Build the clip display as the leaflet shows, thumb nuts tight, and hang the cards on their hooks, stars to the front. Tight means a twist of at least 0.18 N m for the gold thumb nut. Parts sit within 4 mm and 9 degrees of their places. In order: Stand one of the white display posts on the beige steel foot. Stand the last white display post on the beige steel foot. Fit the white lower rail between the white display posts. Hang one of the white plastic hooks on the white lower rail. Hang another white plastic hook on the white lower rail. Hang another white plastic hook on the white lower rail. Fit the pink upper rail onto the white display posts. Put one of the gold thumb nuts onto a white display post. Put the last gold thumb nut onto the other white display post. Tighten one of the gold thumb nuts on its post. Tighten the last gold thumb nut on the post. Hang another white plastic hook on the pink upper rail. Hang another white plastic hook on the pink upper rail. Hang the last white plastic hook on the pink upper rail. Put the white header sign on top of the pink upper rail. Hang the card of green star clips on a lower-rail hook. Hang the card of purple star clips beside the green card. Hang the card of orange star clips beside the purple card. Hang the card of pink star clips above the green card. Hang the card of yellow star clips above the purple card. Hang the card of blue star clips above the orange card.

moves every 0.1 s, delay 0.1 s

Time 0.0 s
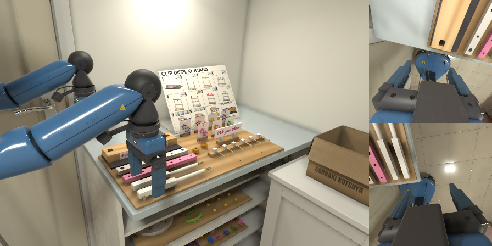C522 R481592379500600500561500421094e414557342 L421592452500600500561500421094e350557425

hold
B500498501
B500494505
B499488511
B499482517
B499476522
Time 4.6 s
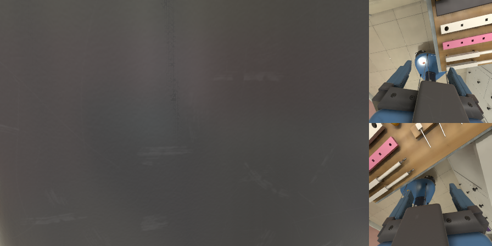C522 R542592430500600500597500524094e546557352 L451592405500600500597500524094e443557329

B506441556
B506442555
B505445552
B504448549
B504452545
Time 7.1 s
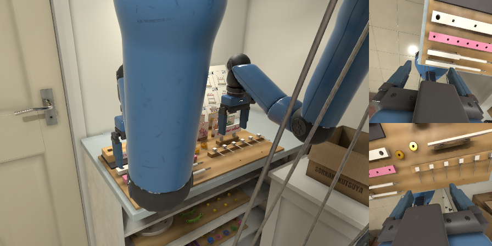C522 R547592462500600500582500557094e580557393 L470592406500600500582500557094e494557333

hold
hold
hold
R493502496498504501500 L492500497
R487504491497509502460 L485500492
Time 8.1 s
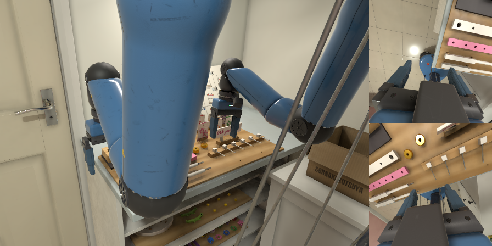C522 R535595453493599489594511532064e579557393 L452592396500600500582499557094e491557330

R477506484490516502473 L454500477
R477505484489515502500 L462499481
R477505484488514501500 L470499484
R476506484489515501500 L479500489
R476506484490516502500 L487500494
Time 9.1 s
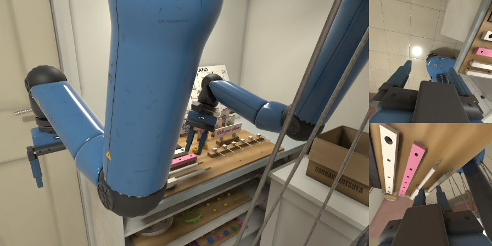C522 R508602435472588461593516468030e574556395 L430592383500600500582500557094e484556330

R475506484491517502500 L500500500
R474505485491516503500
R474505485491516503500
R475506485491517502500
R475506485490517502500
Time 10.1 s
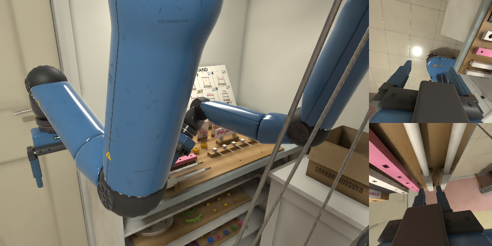C522 R483608419443572460559501419030e574557389 L430592383500600500582500557094e484556330

hold
hold
R500500500
hold
R500502500
R500506500
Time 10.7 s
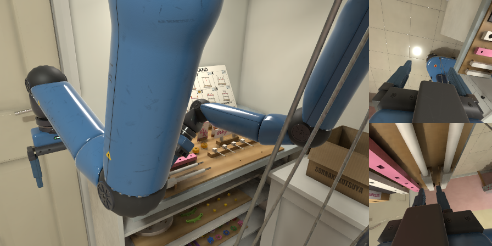C522 R482608418442571460557500418030e575557388 L430592384500600500582500557094e484556330

R499510500
R499514500
R499514500500500500470
R500510500
R500505500
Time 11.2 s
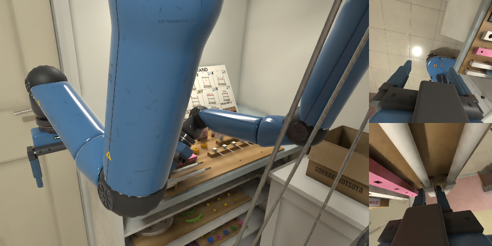C522 R481615419442571460557500418030e574557389 L430592384500600500582500557094e484556330

hold
hold
hold
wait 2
R500493500
R500485500
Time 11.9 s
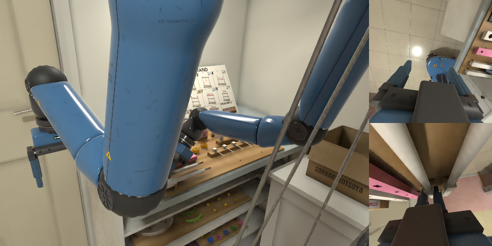C522 R481616419442571460557500418017e573557390 L430592384500600500582500557094e484556330

R498480502502499500500
R496480503504497499500
R492484506508493498500
R489489508513490497500
R487491510515489497500
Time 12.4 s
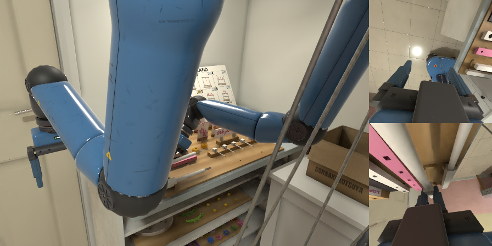C522 R480607420445574462561505421017e572556390 L430592383500600500582500557094e484556330

R487492510515490497500
R486492510515490497500
R487492510515489497500
R487492511514489497500
R486491511515490497500
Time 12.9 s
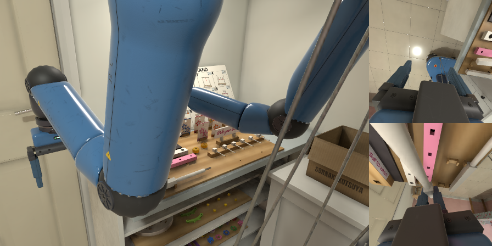C522 R472602425456586475576522439017e563554394 L430592384500600500582500557094e484556330

R486491511515490497500
R487491510515489497500
R487491511515489497500
R486491511515490497500
R486491511515490497500
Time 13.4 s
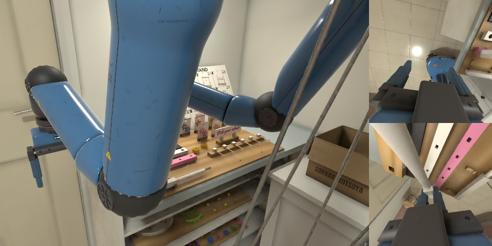C522 R464598431464593492588531464017e555550395 L429592384500600500582500557094e484556330

R486491511515489497500
R486491511515489496500
R486490512515490497500
R486490511514490497500
R486490511514489497500
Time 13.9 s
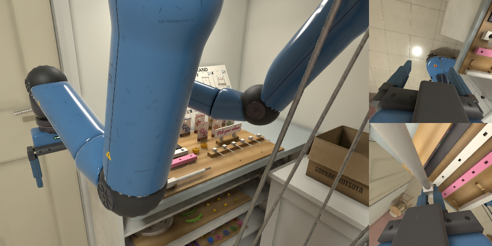C522 R456593437468594512594533492017e547546396 L429592384500600500582500557094e484556330

R486490511515489497500
R486490511515490497500
R486491511515490497500
R486493512515489497500
R487496512515489497500
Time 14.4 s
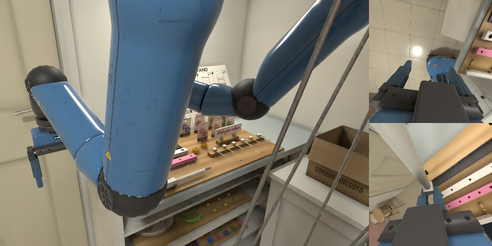C522 R448588443469590532595526519017e540543395 L430592384500600500582500557094e484556330

R487496512515489498500
R487499512515490498500
R488501513515490497500
R488503513515489497500
R489505512514489497500
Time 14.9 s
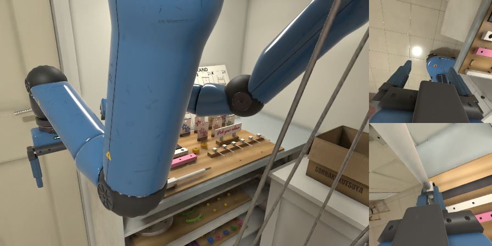C522 R441587450465579550589512544017e537540394 L430592384500600500582500557094e484556330

R491505510512492498500
R494504507508494499500
R497502503504497499500
hold
hold
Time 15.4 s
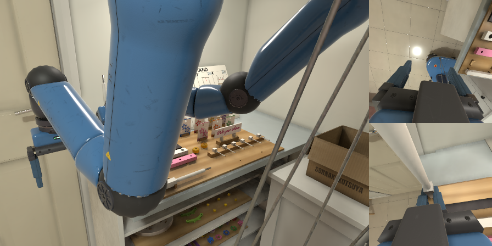C522 R436590455460571558582500557017e535539394 L429592384500600500582500557094e484556330

hold
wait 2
R500502500
R500504500
R500506500
R500508500
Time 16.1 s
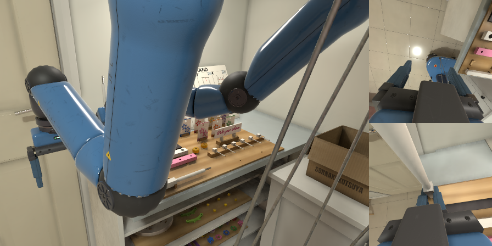C522 R436591455460571558582499557017e535539394 L430592384500600500582500557094e484556330

R501512500
R501514500
R500513500
R500510500
R501505499
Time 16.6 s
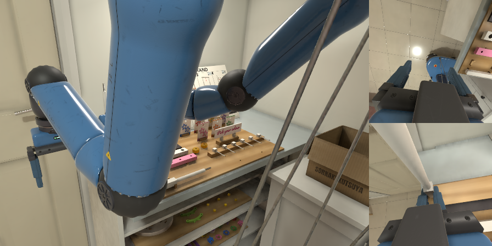C522 R436597455460571559582500557017e533538395 L430592384500600500582500557094e484556330

R501502499
R501502499500499500500
hold
hold
R500502500499500500513
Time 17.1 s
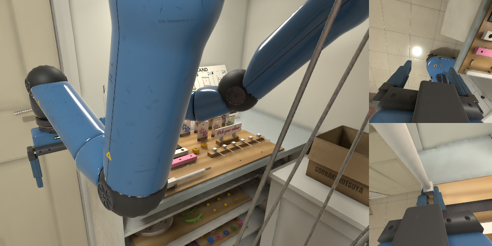C522 R436598455459570559582500557017e534538395 L430592383500600500582500557094e484556330

hold
hold
hold
R500499499
R503495496
R507490491
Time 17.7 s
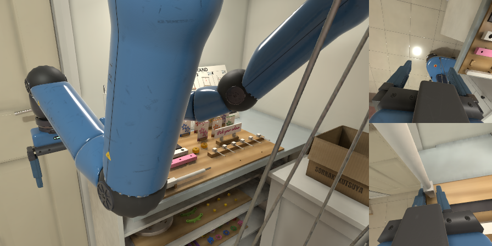C522 R436599455459570558582500557030e534538395 L429592384500600500582500557094e484556330

R511485485
R514483480500501500500
R516488481497503500500
R515494483494505501500
R514500487490508502500
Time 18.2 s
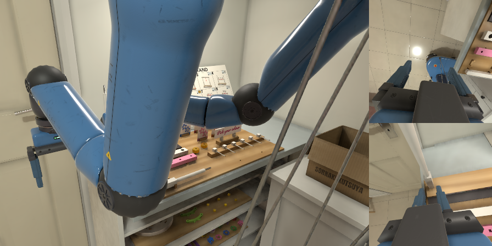C522 R443592447460571558583501556030e542545390 L430592383500600500582500557094e484556330

R513503489487510503500
R513505489485510503500
R514506489485510503500
R515507489485511503500
R515507488485511503500
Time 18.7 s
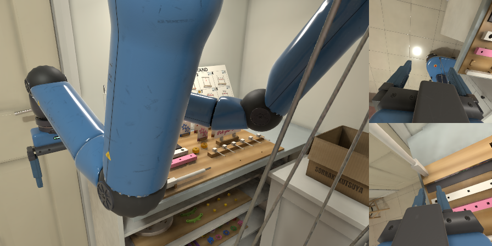C522 R450593440465582545591517539030e547548389 L429592384500600500582500557094e484556330

R514506489485511503500
R514506489485510503500
R514507488486510503500
R514507488486511503500
R513506489485511503500
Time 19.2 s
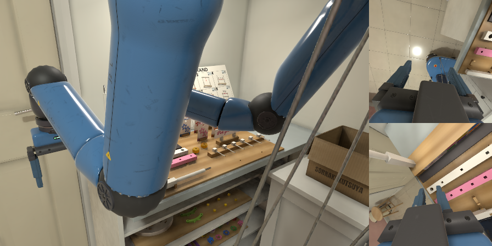C522 R458597434468591528595529513030e552550390 L429592384500600500582500557094e484556330

R513506488485510503500
R513506488485510503500
R514506488485510503500
R514505489485510503500
R513505489486510503500
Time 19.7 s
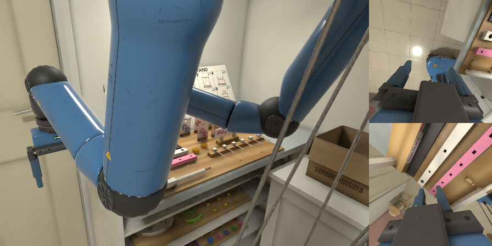C522 R466601428467594508593534485030e558552390 L430592383500600500582500557094e484556330

R513506488486511503500
R513505488485511503500
R513505488485510503500
R513505488485510503500
R513505489485510503500
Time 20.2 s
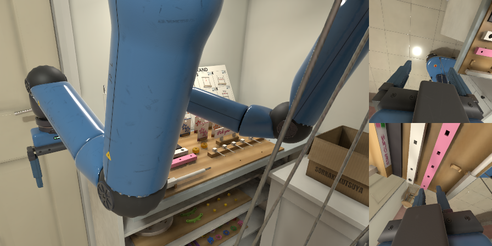C522 R473603422462592488585530458030e565555389 L430592383500600500582500557094e484556330

R512505489486510503500
R512504489486511503500
R513504489485511503500
R512504489485510503500
R512504489485510503500
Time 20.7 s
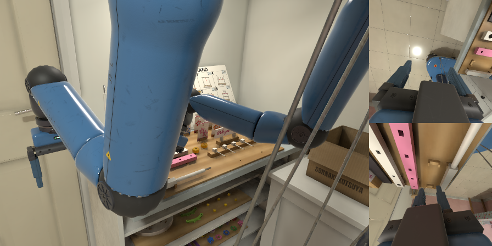C522 R480606416453584472573519434030e573557386 L430592384500600500582500557094e484556330

R512504489486510503500
R512503490486510503500
R510503491489508503500
R507502494492506502500
R503501497
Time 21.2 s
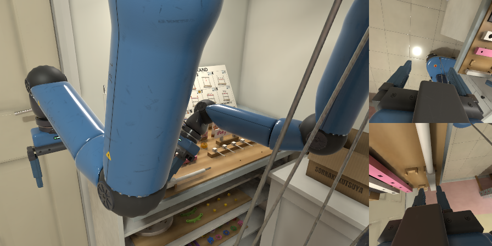C522 R487608410443573461559503419030e581559382 L430592384500600500582500557094e484556330

hold
R500500500500500500500
R500500500
hold
R500504499
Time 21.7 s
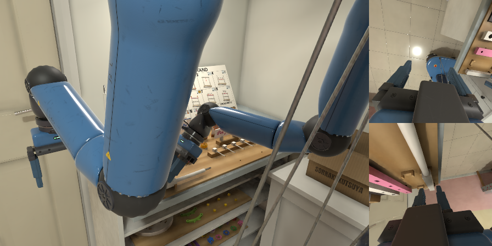C522 R487608410442571460557500418030e582559381 L429592384500600500582500557094e484556330

R500509500
R500513500
R499514500500500500470
R499512500
R500507500
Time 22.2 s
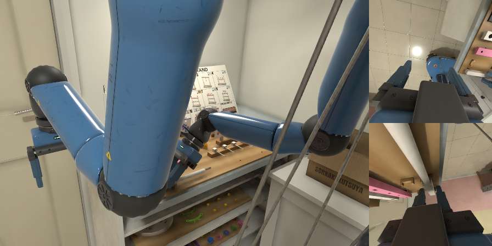C522 R487614410442571460557500418030e581559382 L430592384500600500582500557094e484556330

R501503500
hold
hold
R500493500
R500486500
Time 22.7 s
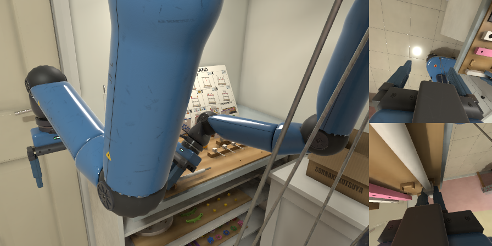C522 R487615410442571460557500418017e581559382 L430592383500600500582500557094e484556330

R501481503502498500500
R501480508504496499500
R502483515508494498500
R502488521513491497500
R503492524515489497500
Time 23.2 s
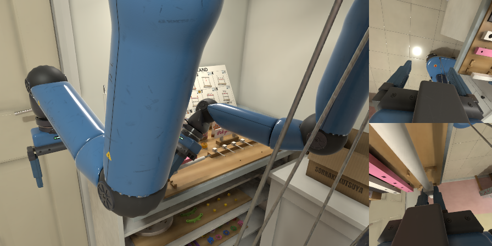C522 R488607413445574462561505421017e580558383 L430592383500600500582500557094e484556330

R503493525515489497500
R503493525515490497500
R503492525515490497500
R503492525515489497500
R504492525515489496500
